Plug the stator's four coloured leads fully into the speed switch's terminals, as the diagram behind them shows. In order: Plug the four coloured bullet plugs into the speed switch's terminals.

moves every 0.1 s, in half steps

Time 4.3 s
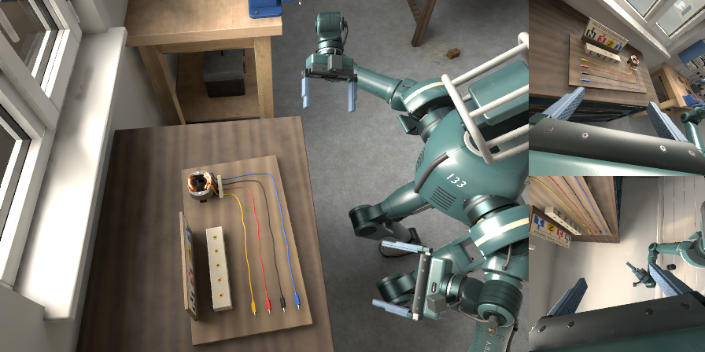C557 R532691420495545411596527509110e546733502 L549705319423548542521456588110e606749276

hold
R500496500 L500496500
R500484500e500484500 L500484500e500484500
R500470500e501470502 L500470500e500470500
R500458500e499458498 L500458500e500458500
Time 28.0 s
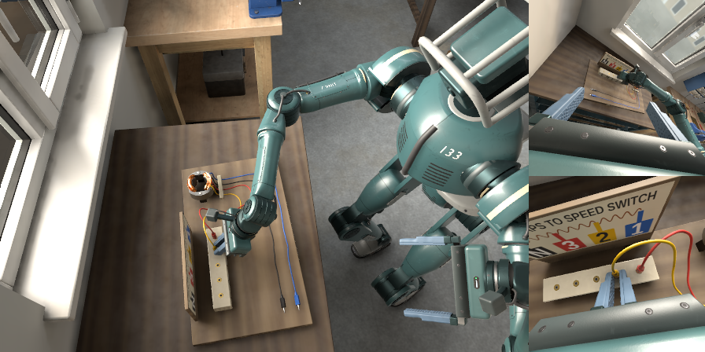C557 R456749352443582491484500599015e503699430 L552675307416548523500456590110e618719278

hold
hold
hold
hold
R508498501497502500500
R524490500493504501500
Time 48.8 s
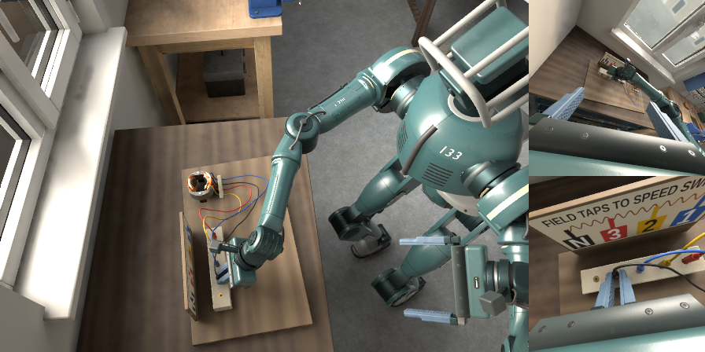C557 R459749332443582491484500599013e514700409 L551675307416548523500456590110e618719279

hold
hold
R508496503
R524484506
R541468507499500508500
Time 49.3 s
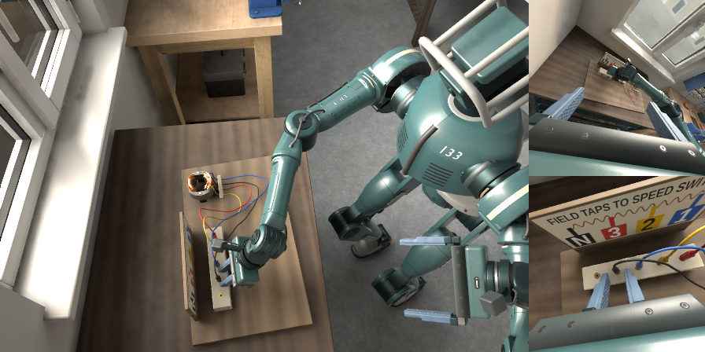C557 R462747333443582491484500599026e513699410 L552675307416548523500456590110e618719279

R557454509497500521500e480476533
R567444511496500527500e483476530
R570438511496502527500e493470516
R567434511495502525534e499462508
R567438511497500524500
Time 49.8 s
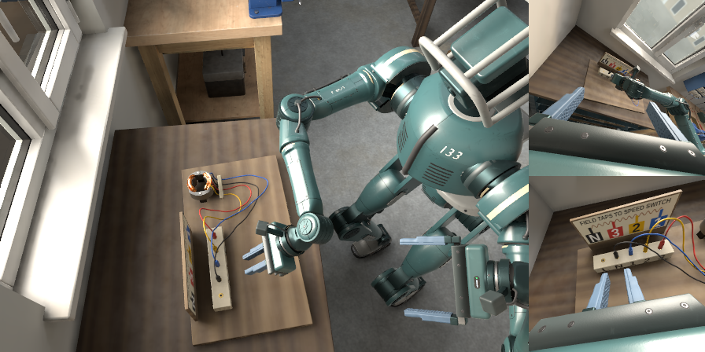C557 R479732336427567488484500599030e510691416 L552675307416548523500456590110e618720279

R557444509498500520500
R545456506499500514500
R529472504499500508500
hold
hold
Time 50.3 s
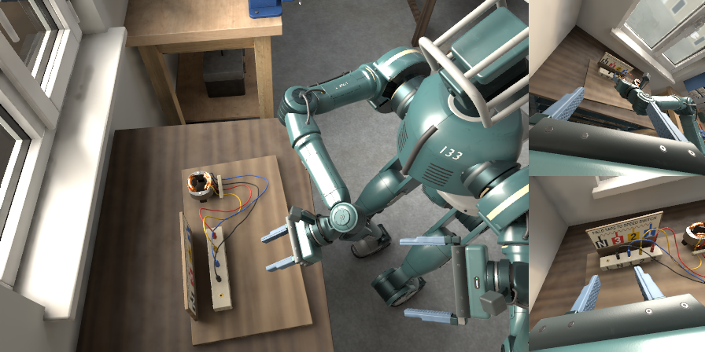C557 R490722337419557487484500599060e511684416 L552675307416548523500456590110e618719279

hold
hold
hold
R500500500
hold
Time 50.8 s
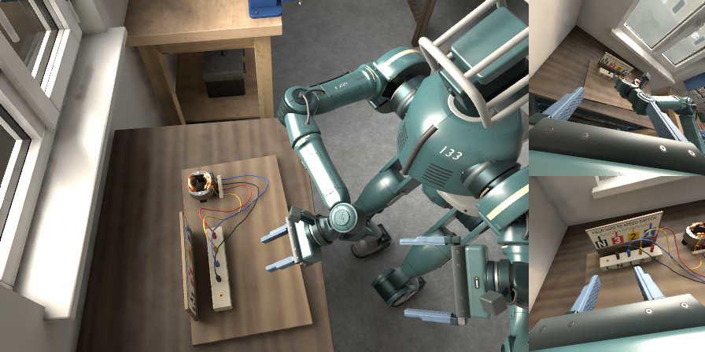C557 R490722337419558487484500599060e511684416 L552675307416548523500456590110e618719279

hold
hold
hold
hold
hold
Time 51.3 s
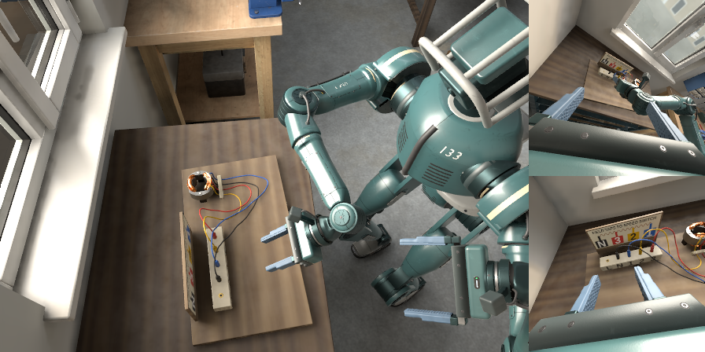C557 R490722337419558487484500599060e511684416 L552675307416548523500457590110e618719279

done
